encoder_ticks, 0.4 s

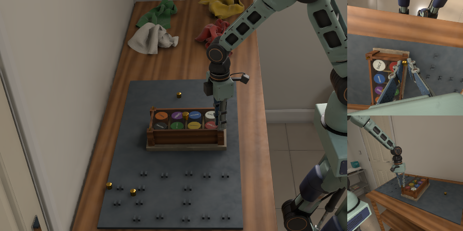R joints 2 20 -17 122 9 39 -42, 412 -115 123, 1 0 -100, -28 96 0, 17. Torso joints 388. Base. Camera 548 1333 1261, 1 -80 -60, -100 4 -7
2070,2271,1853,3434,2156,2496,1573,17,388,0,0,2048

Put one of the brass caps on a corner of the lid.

2048,2282,1828,3435,2175,2489,1556,32,388,0,0,2048
